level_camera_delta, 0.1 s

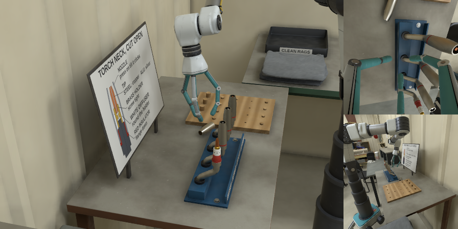R 84 719 1310, 16 97 -17, 70 -23 -68, 51, tips 0 -32 199, 27 16 199, -28 16 199. Base. Camera 869, -1 48 88, 100 2 0

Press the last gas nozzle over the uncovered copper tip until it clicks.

R510539560509499509501i500500500m500500500 B500500500
